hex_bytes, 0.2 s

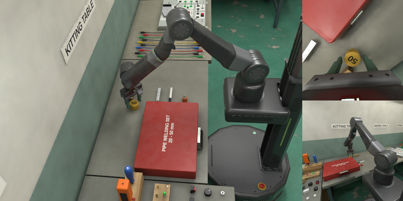R -197 1156 1096, 0 100 0, -76 0 -65, 65. Base. Camera 1191, -7 72 69, 100 9 0

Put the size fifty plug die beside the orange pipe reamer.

7FE7FC8008008008009F9800800800
